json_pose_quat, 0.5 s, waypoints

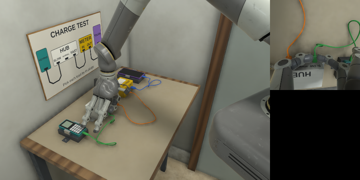R 588 241 32, -6 10 -99, -51 85 11, 9, tips 0 -18 158, 30 119 162, 0 14 161, -30 120 161. Base. Camera -57 481 591, 73 -42 -54, -51 -86 0
{"arm": {"position": [0.588, 0.241, 0.032], "rotation": [0.015, 0.266, -0.962, -0.055], "gripper": 0.009, "thumb": [0.000, -0.018, 0.158], "index": [0.030, 0.119, 0.162], "middle": [0.000, 0.014, 0.161], "ring": [-0.030, 0.120, 0.161]}, "base": [0.000, 0.000, 0.000]}

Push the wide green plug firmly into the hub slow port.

{"arm": {"position": [0.592, 0.245, 0.032], "rotation": [0.015, 0.265, -0.962, -0.055], "gripper": 0.000, "thumb": [0.000, -0.011, 0.154], "index": [0.030, 0.112, 0.167], "middle": [0.000, 0.002, 0.154], "ring": [-0.030, 0.112, 0.166]}}
